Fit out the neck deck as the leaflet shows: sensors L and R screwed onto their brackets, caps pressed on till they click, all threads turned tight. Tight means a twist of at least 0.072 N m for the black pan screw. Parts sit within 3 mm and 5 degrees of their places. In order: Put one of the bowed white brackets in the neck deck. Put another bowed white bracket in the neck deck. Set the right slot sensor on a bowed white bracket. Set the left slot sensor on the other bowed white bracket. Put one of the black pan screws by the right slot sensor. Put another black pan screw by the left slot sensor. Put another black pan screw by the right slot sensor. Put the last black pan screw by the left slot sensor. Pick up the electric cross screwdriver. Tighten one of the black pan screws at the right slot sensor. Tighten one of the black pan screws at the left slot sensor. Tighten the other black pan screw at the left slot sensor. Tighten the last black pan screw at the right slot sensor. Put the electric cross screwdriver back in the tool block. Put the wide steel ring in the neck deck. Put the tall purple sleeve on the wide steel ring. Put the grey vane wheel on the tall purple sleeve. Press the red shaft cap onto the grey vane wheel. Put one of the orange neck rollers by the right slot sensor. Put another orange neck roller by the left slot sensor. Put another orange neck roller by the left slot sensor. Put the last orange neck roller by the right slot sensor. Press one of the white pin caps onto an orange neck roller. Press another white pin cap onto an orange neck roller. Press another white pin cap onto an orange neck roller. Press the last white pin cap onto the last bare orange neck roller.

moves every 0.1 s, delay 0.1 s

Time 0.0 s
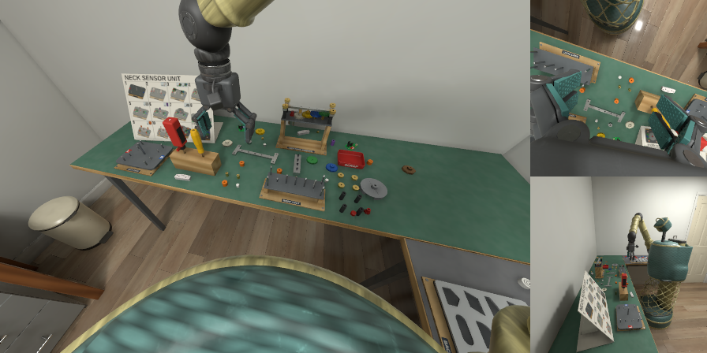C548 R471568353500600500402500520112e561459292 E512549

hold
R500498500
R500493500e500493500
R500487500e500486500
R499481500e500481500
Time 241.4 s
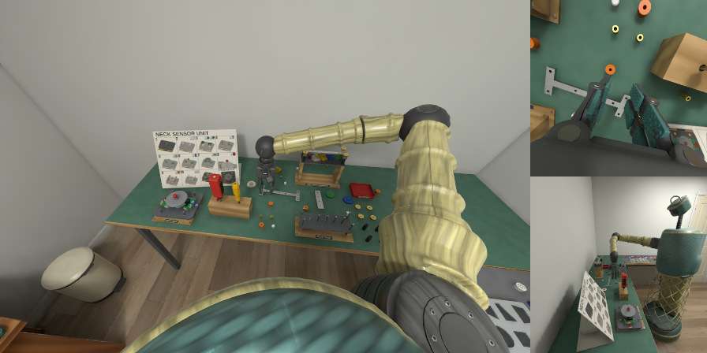C544 R498651393499600500401499511033e611560372 E476544

R512527496e507513497
R506525497e502510500
R502518499
R500510499
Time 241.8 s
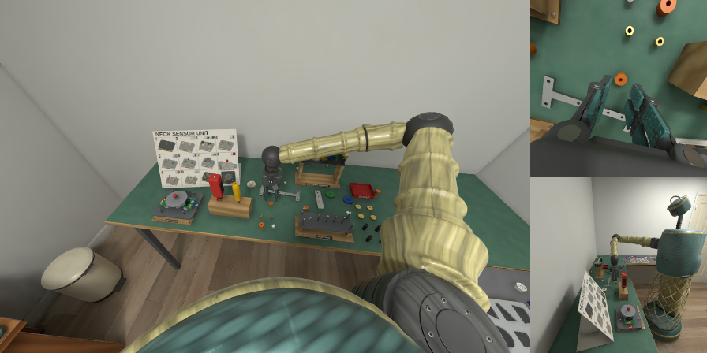C544 R503662392500600500401500511033e615564369 E476544

R499504500
R499501500
hold
hold
hold
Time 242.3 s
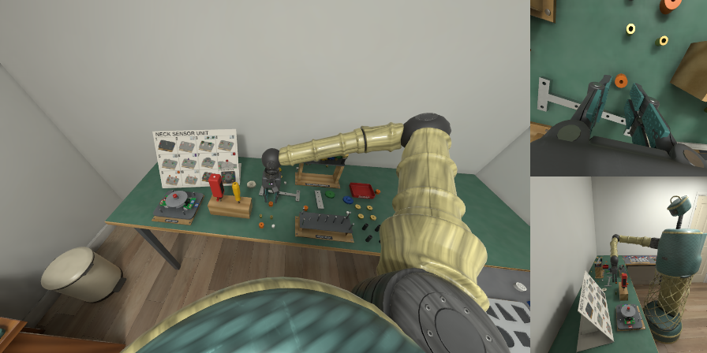C544 R503664392500600500401500511033e614565370 E476544

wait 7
R499508499
R500515498
R500516499
R500512499
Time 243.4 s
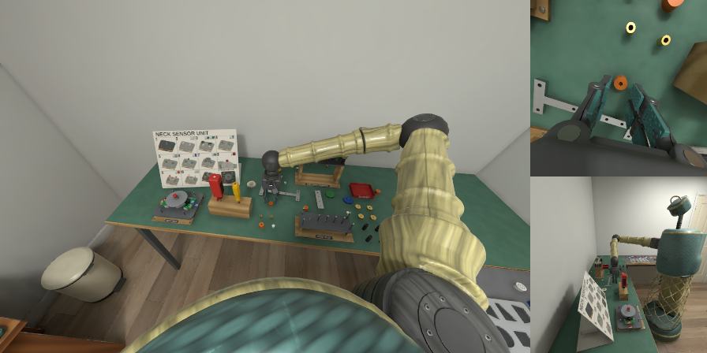C544 R503667392500600500401500511033e614566371 E476544

R500506499
R500502500
hold
hold
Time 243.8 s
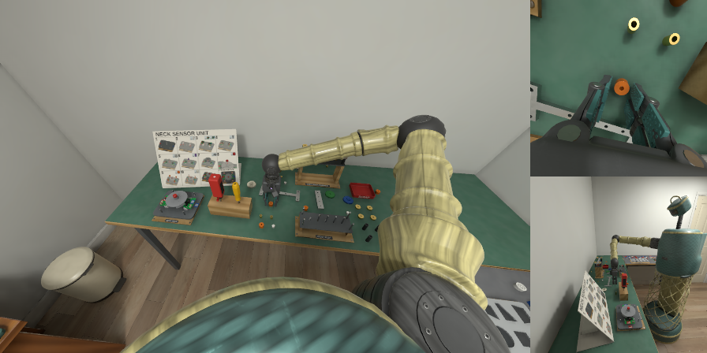C544 R503670392500600500401500511033e613567371 E476544

R499499499500500500467
hold
hold
hold
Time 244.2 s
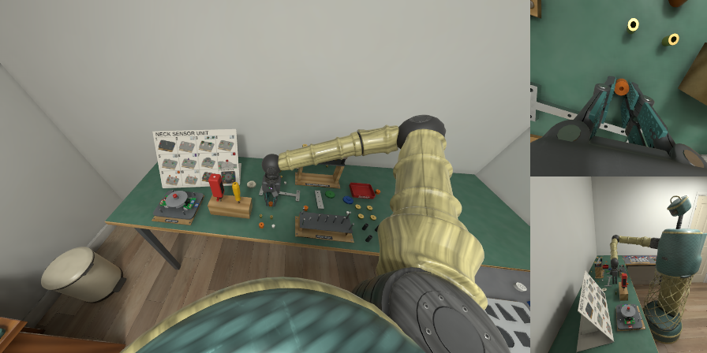C544 R503670392500600500401500511021e613567371 E476544

hold
hold
R500485500
R499468501e507490495
R493455503e503486497
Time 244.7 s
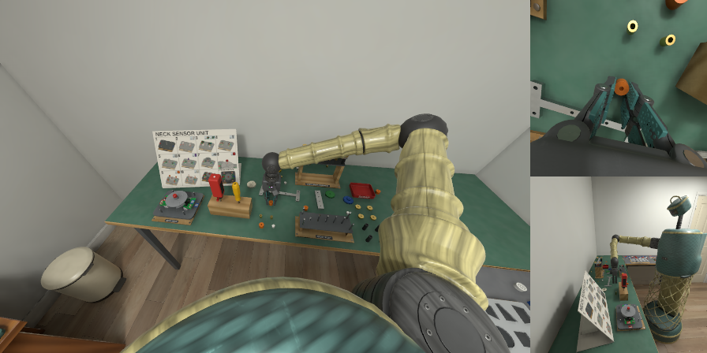C544 R503666392500600500401500511021e613566370 E476544

R486453506500501499500e495483502
R471464513500502499500e478484512
R458478519500502499500e460489521
R449488521500502500500
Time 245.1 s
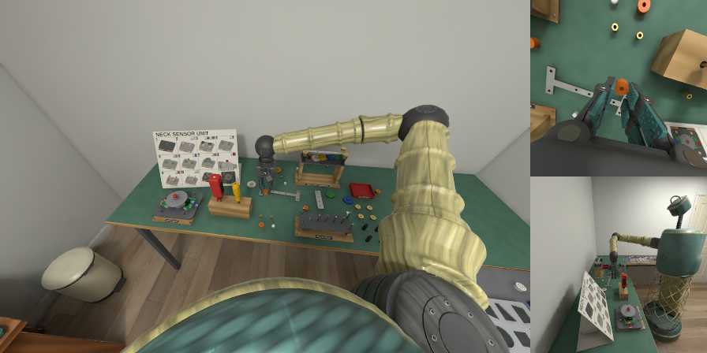C544 R495649396500600500401500513021e610560372 E476544

R447493520500503500500
R446494516501503500500e449494520
R445494514501503501500e448499518
R445495511501503501500e450499515
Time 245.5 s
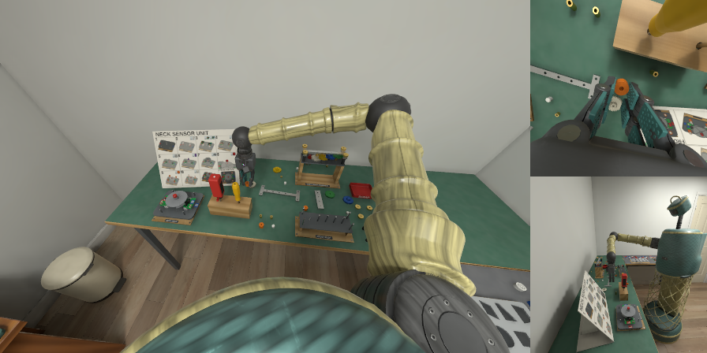C544 R472645404501600500401501517021e588556382 E476544

R445494509501503501500e447498513
R444494505501503500500e448497510
R443494503501503500500e447498508
R443496500501503500500e447501506
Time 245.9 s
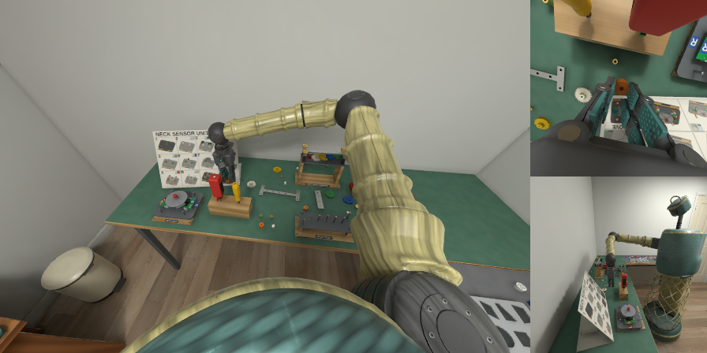C544 R448643407501600500402501521021e566555387 E476544

R444498497500503501500e448503504
R446501494500503501500e450502501
R448502493501502501500e452502499
R454503492501502500500e457505498
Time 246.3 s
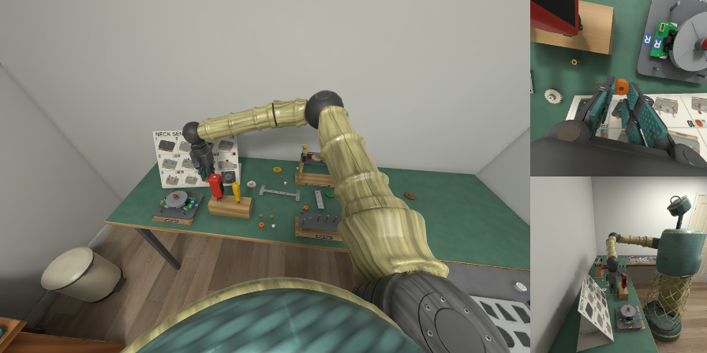C544 R425642405501600499403501526021e543556389 E476544

R462506492501502500500e464505497
R471514493e472508497
R480520494500501501500e479514499
R488523496500501501500e488515500
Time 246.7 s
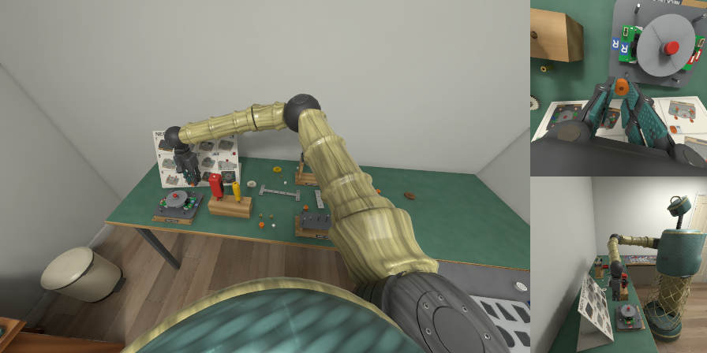C544 R410646402501600500404501528021e526558388 E476544

R495523498e494512500
R499517499e498508500
R500509500e500504500
R500504500e501502500
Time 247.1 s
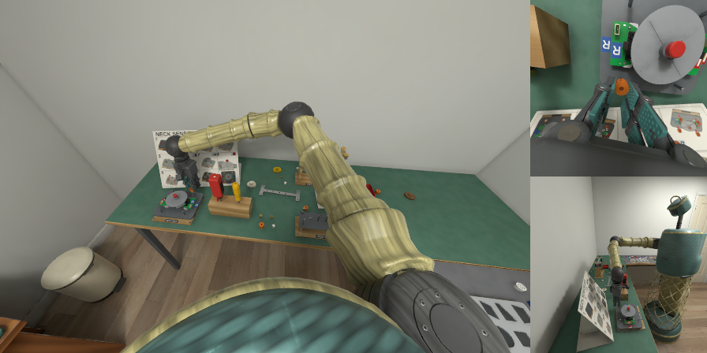C544 R407655401500600500404500529021e522564387 E476544

R500503499e501502500
hold
hold
R500500500
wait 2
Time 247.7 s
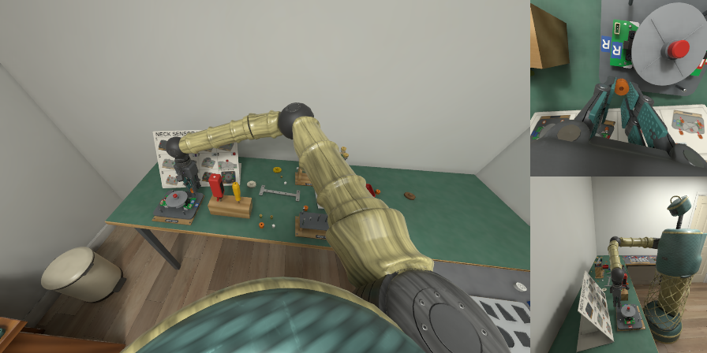C544 R407656401500600500404500529021e522565387 E476544

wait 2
R500501499
R500502499
R500503500
R500503500
R500504500
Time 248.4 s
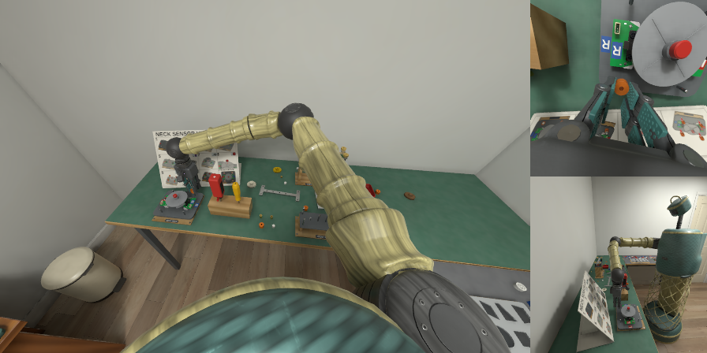C544 R407657401500600500404500529021e522565387 E476544

R499503500
R499503500
R500503500
R500503500
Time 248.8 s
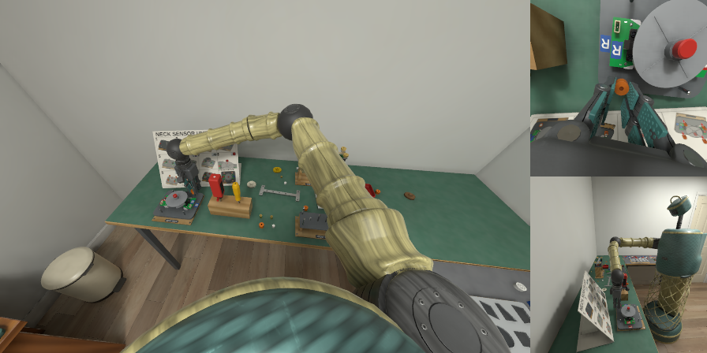C544 R407659401500600500404500529021e521566387 E476544

hold
hold
hold
R500506499
R500511499
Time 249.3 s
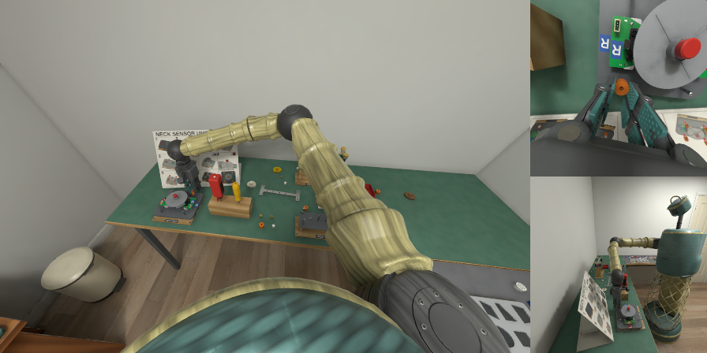C544 R407660401500600500404500529021e521566387 E476544

R500512500e500508500
R500508500e499508501
R500505499
hold
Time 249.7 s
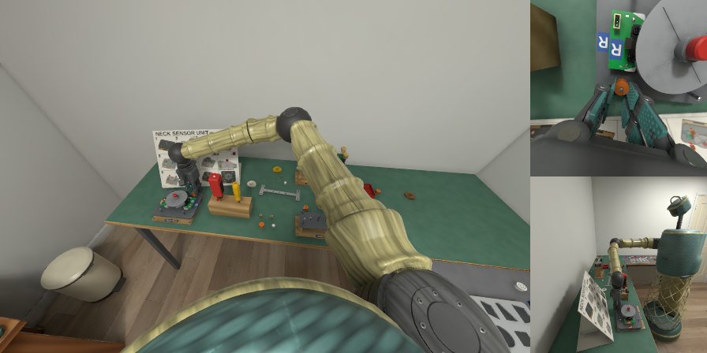C544 R407664401500600500404500529021e521569387 E476544

hold
hold
R500501500500500500513
hold
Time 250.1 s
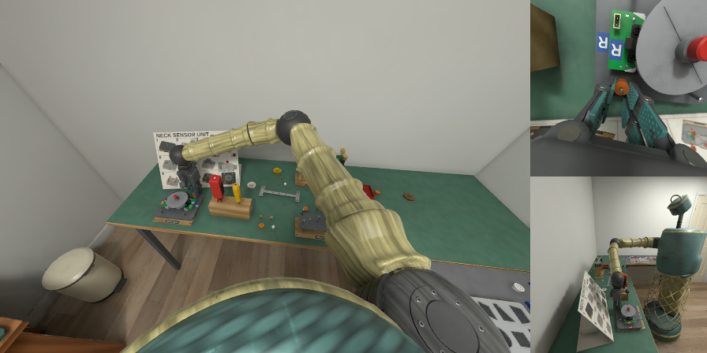C544 R407666401500600500404500529021e521571388 E476544

R500500500
hold
R500498499
R500491500
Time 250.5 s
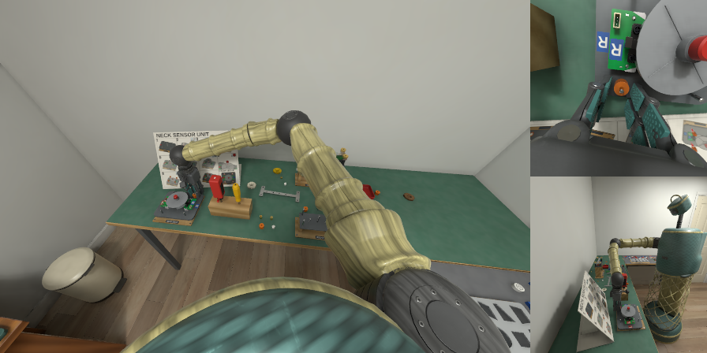C544 R407666401500600500404500529034e521571388 E476544

R500482500
R500469500e505483500
R503459500e510479500
R516459502500501500500e520479502
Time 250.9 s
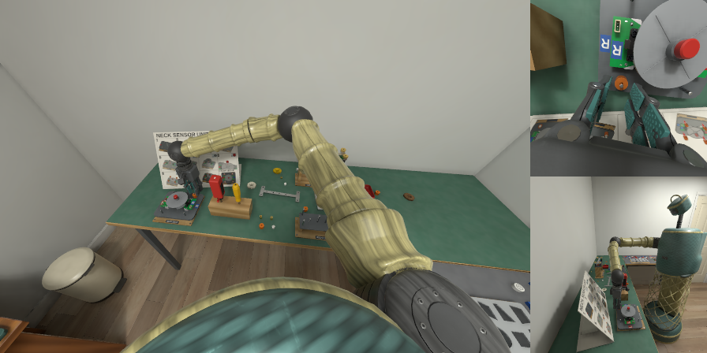C544 R408659401500600500404500529034e522566388 E476544

R532466504500502499500e534481503
R545479506500502500500e546484503
R553492506499503500500e551490502
R555498505499503499500e551496501
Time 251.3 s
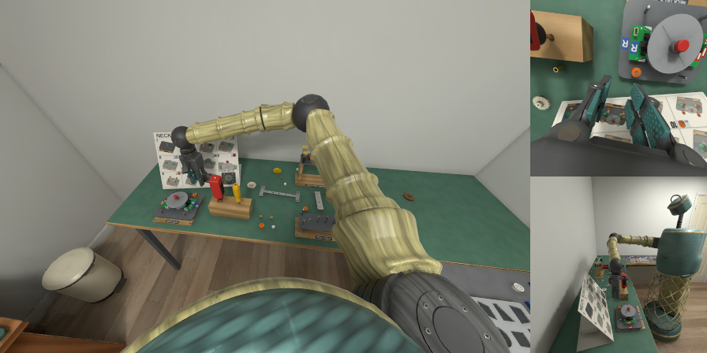C544 R419645403500600501405499531034e536558389 E476544

R555500504499503499500e551498499
R555501502500503499500e553496496
R555501500500503500500e552499494
R555501499499503500500e551500492
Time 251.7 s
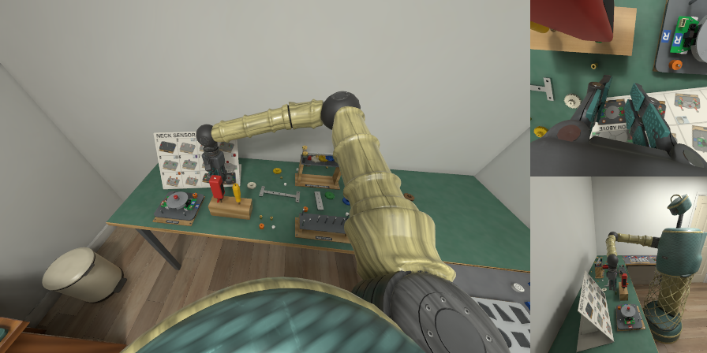C544 R443644405500600501406500535034e558556388 E476544

R555503499499503499500e550500490
R554504497500503499500e549502488
R554504495500503499500e552502485
R554504494500503500500e550503483
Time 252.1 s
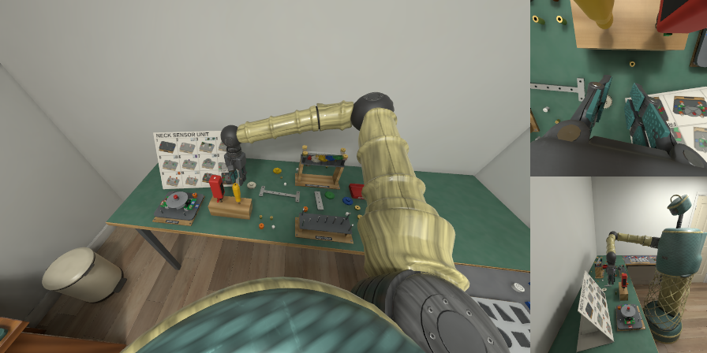C544 R466645404500600500408500539034e581556384 E476544

R554504493499503500500e549505481
R554505492499503499500e548505479
R553504491500503499500e549507476
R552504489
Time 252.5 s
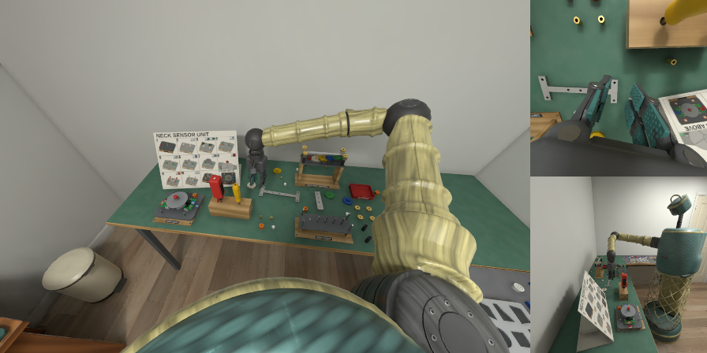C544 R490647402500600500410500543034e603558376 E476544

R553504487499502500500
R553504486499503500500
R552504485500503499500e546510465
R551504484500503499500e544514463
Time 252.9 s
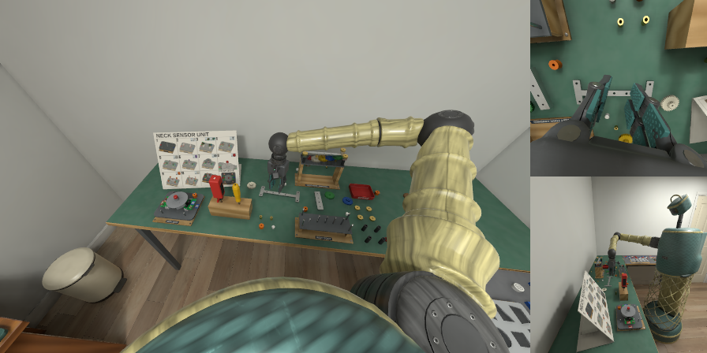C544 R513649397499600500411499546034e624561363 E476544

R550504484499503499500e543514461
R546504484499503499500e539513461
R540505485500502499500
R533509487500502499500
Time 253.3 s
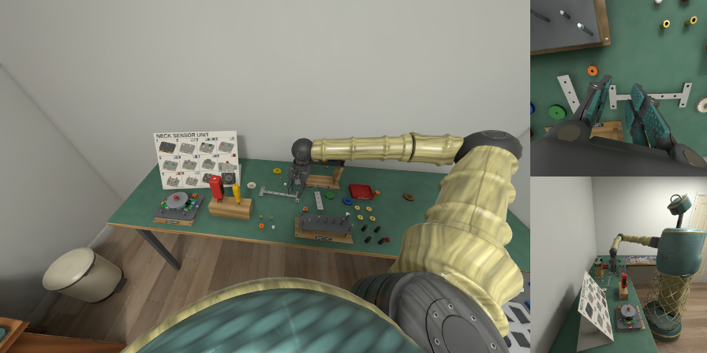C544 R534651390500600500414500550034e643567346 E476544

R526513490
R517522492
R510527495500501500500
R505523498
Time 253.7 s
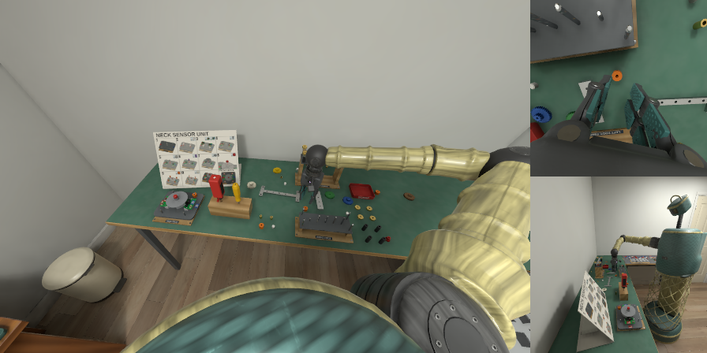C544 R546657386500600500414500552034e651571336 E476544

R502516499
R499508499
R499504499
R499501500
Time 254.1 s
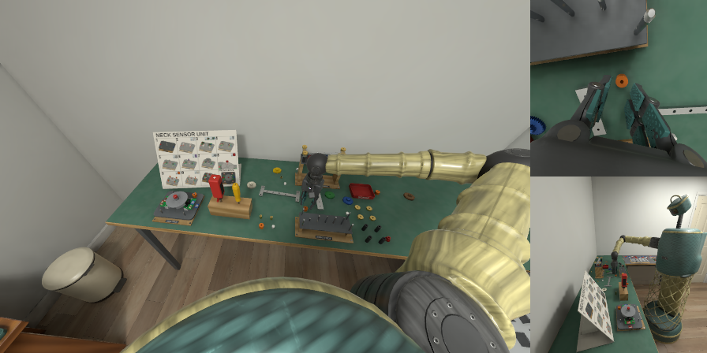C544 R547664385500600500415500552034e651572336 E476544

hold
hold
hold
R499507499
R499515500
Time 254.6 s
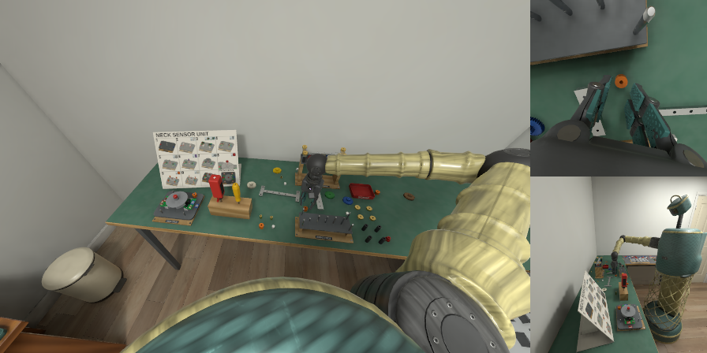C544 R547665385500600500415500552034e651572336 E476544

R500517500
R500512500
R499505499
R499501499
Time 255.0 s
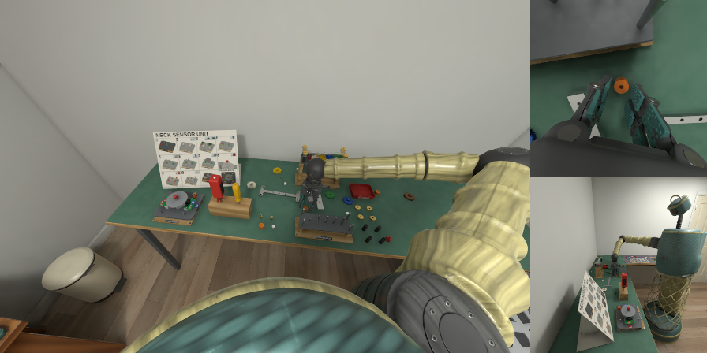C544 R547671385500600500415500553034e650572337 E476544

hold
hold
R500500500500500500466
hold
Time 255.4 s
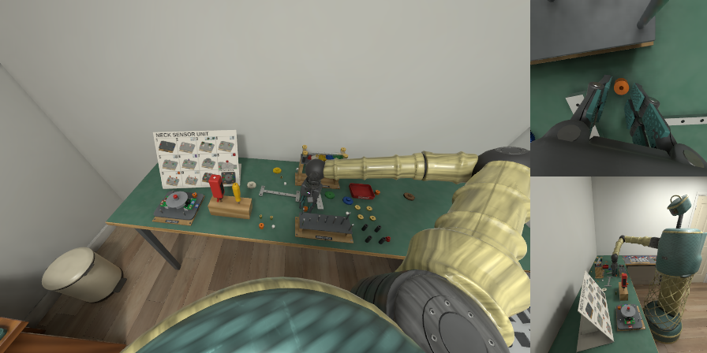C544 R547671385500600500415500553033e650572338 E476544

hold
hold
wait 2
R499484500
R498468500
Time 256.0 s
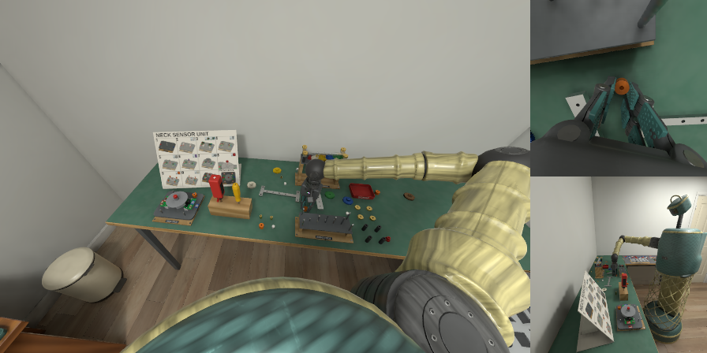C544 R547672386500600500415500553021e650572338 E476544

R493456500500499499500
R485453501
R468463504499497500500
R454478506499495500500e469484538
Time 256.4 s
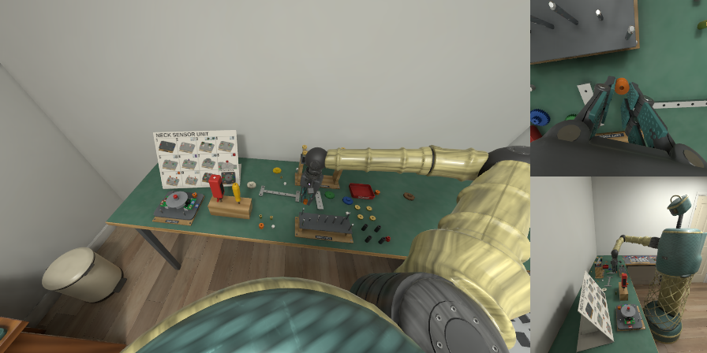C544 R544655386500600501414500552021e650570337 E476544

R445488507500494500500e460484545
R443493507500494500500e456486545
R444493507500494500500e454487542
R445493507500495501500e452486538
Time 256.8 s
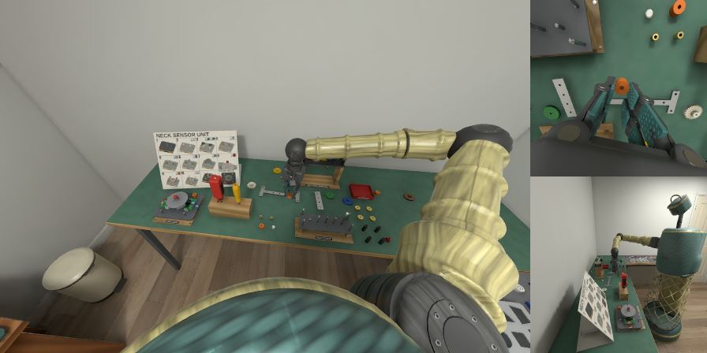C544 R523649388501600500410501545021e635564354 E476544

R444494506501495501500e451488535
R444493506501494501500e451490532
R445493506500494500500e449492530
R445493507500494500500e449492527
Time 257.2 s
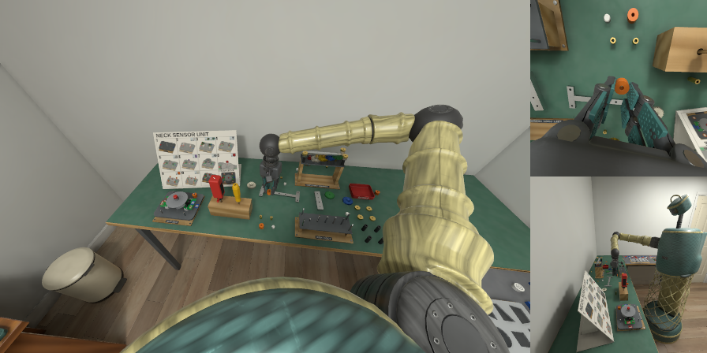C544 R499646391501600500407501537021e613558370 E476544

R444494507500494501500e448492524
R444494507500494501500e448494521
R445494506501494501500e448495518
R445494506501495501500e447497516
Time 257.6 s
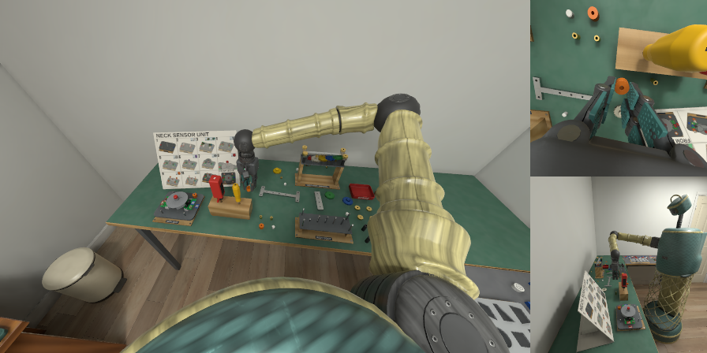C544 R475643394501600499404501529021e590555381 E476544

R445493507501495501500e448496513
R445495507500494500500e448498511
R445498506500494500500e448501509
R444500506501494501500e448503507
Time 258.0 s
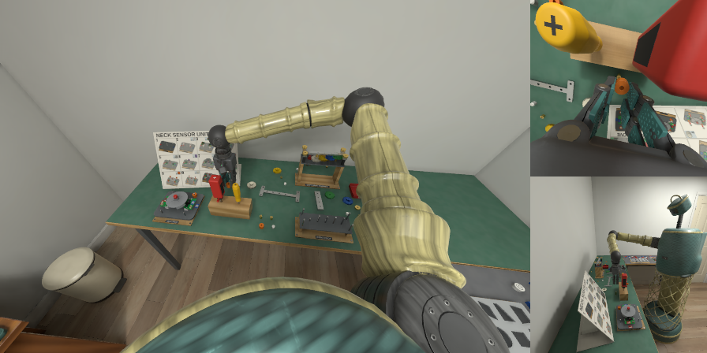C544 R452641396501600500402501521021e567553387 E476544

R444502507501494501500e447505505
R445503507501494501500e446508503
R445504507501494501500e448507500
R445504507501494501500e445509498
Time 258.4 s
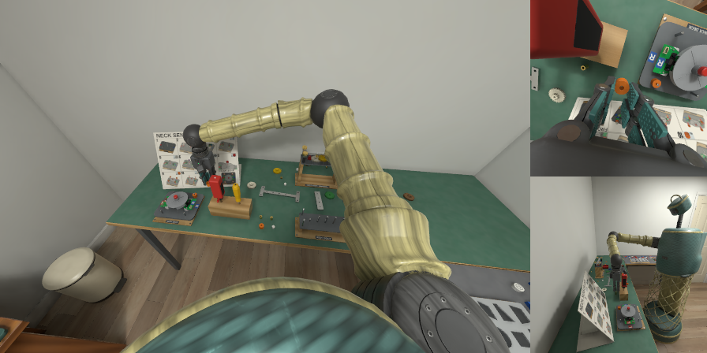C544 R428642399501600500401501512021e544556389 E476544

R445503507501495500500e447508495
R445504507501495500500e445511493
R446504507501494501500e447512491
R449504506501494501500e451510488
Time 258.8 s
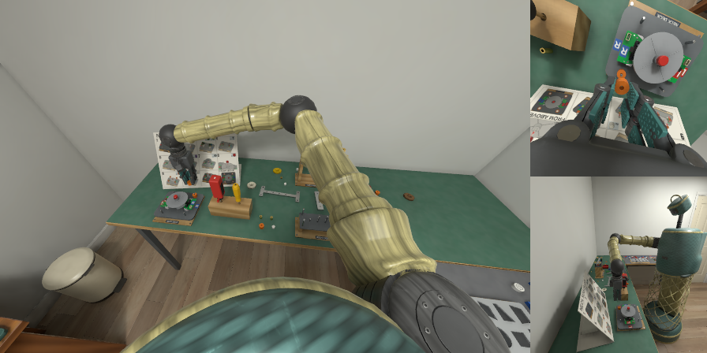C544 R404643402501600500400501504021e520560387 E476544

R455505506501495501500e456509487
R463507505501496501500e462513489
R472513505501497501500
R481522504
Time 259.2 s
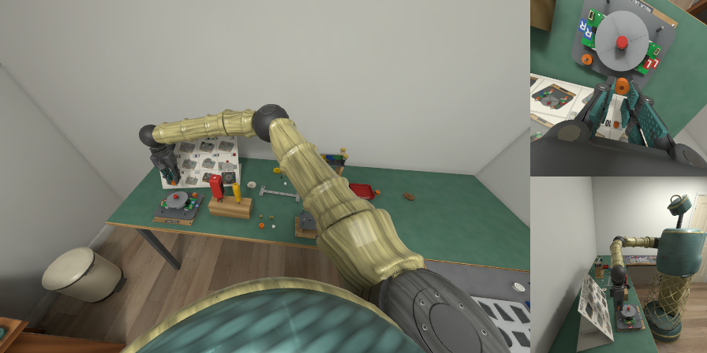C544 R384645404501600500400501496021e500565381 E476544

R489525503501499500500
R495523502
R499516500
R501510500
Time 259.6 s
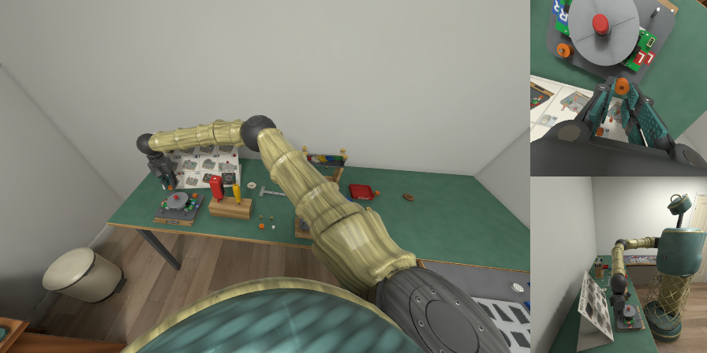C544 R378656405501600500400501494021e492571378 E476544

R501505500e502506502
R501503500
hold
hold
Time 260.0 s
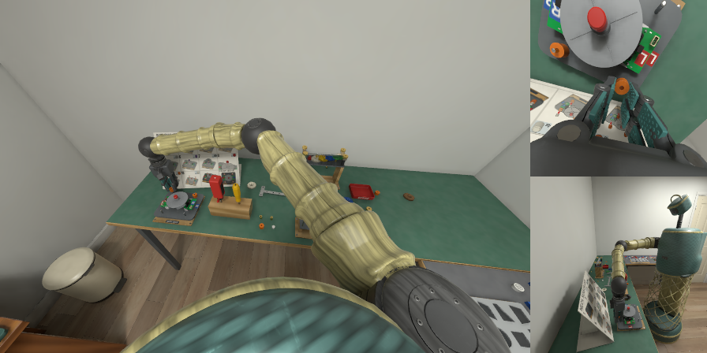C544 R378658405501600500400501494021e492573378 E476544

R500500500
hold
hold
hold
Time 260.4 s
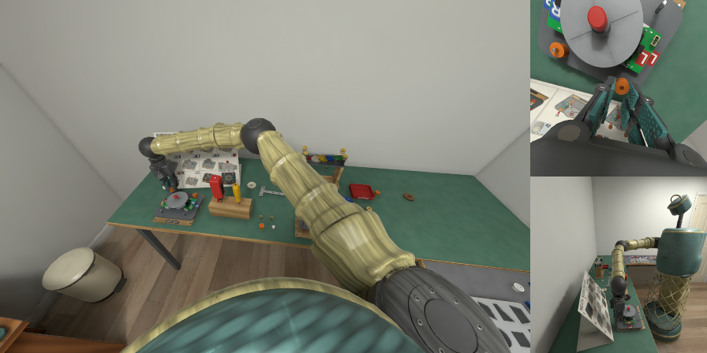C544 R378658405501600500400501494021e492573378 E476544

hold
R500500500
R500502500
R500503500
R500503500
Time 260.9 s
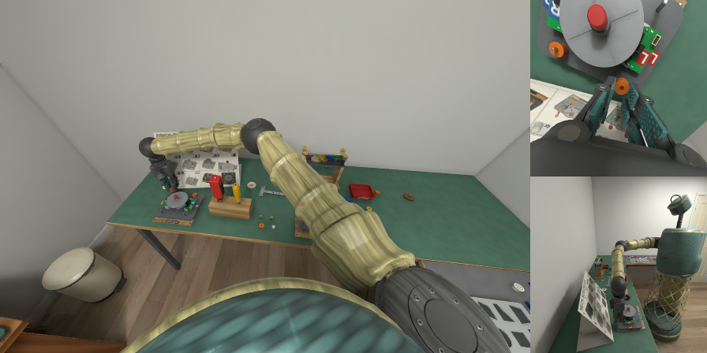C544 R378659405501600500400501494021e492573378 E476544

R500503500
R500503499
R500504499
R500505500
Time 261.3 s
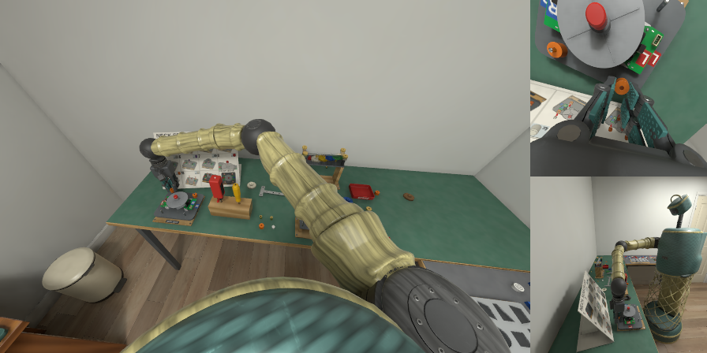C544 R378660405500600500400500494021e492574378 E476544

R500504500
hold
hold
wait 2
R500506500
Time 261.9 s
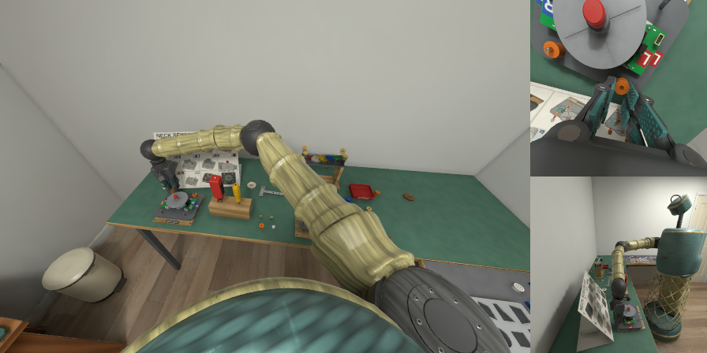C544 R378662405501600500400501494021e492574378 E476544

R500511500
R500512500
R500509500
R500504500500500501500
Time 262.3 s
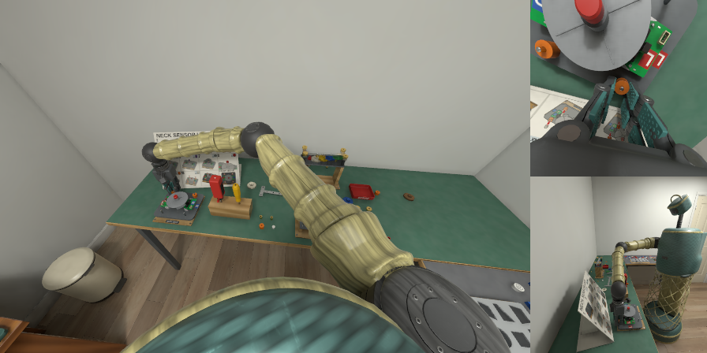C544 R378665405501600500400501494021e491576378 E476544

R500501500
hold
hold
R500501500500500500512
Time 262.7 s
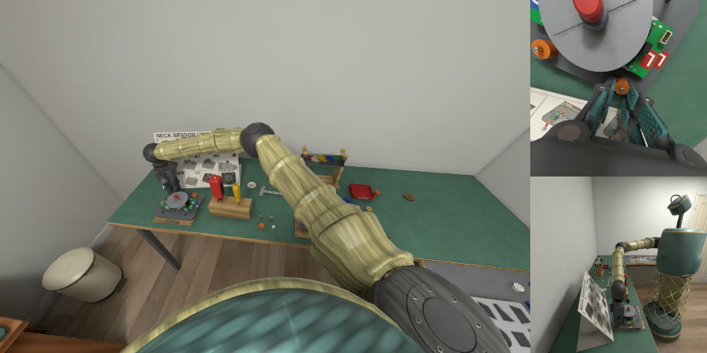C544 R378666405500600500400500494021e491577378 E476544

hold
hold
hold
R500495499e500501501
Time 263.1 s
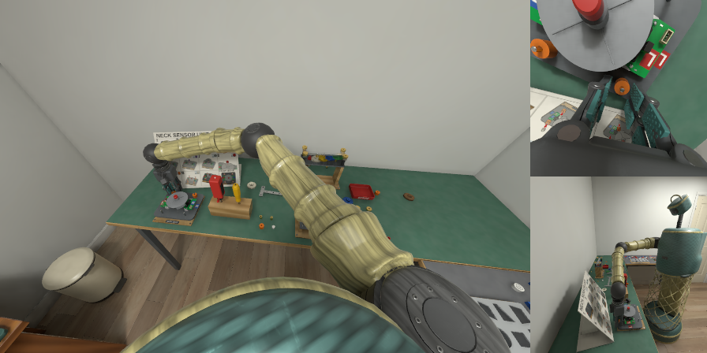C544 R378666405500600500400500494033e491577378 E476544

R500488500e503496501
R500477500e504489502
R500464499
R505460491500497500500
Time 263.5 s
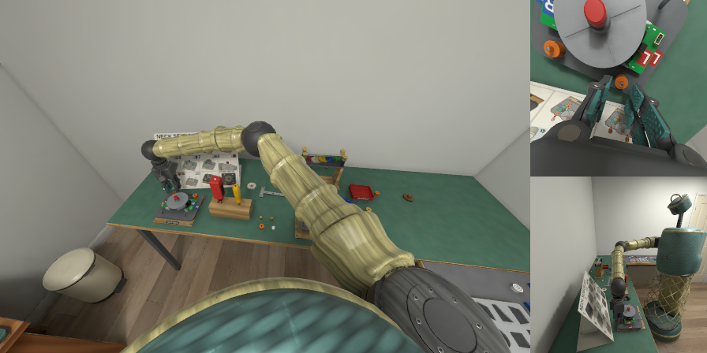C544 R378660405500600500400500494033e492575379 E476544

R513460482500493500500e521474508
R522474470499489500500e529480510
R529490462499486499500e533486510
R534500460499484499500e534490510
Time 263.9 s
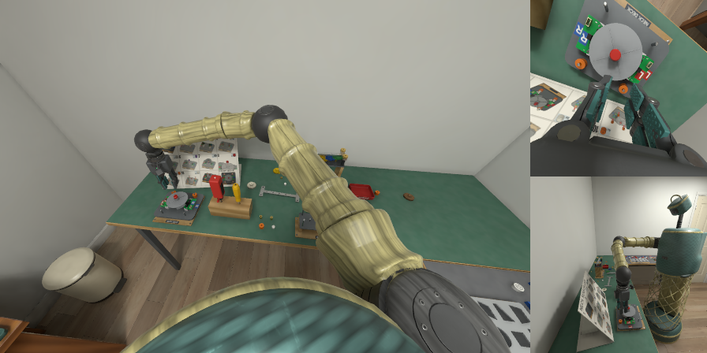C544 R385645395499600500402499482033e501564382 E476544

R536503460499484499500e535495510
R538502462499484500500e535494509
R540504463499484500500e536496508
R542504465499484499500e537497507
